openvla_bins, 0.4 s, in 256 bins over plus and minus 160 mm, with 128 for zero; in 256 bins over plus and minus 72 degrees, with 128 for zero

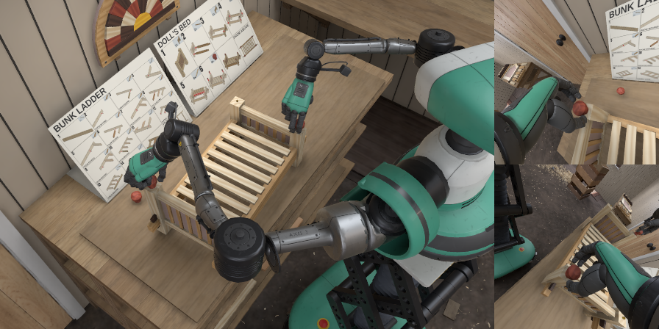R 157 -125 1439, 0 58 82, -40 75 -53, 39, tips 15 20 125, 24 74 125, 6 74 126, -10 40 66, -21 39 59. L -252 39 1247, 0 57 82, 99 -14 9, 39, tips 15 -20 124, 24 -74 125, 7 -74 125, -10 -41 65, -22 -39 59. Base. Camera 1320, 0 -58 -82

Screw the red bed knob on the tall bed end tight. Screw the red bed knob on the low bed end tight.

129 127 128 128 84 66 106 128 128 128 128 128 128 128 128 128 128 128 128 128 128 128 129 128 127 128 87 70 104 128 128 128 128 128 128 128 128 128 128 129 129 128 128 128 128 128 128
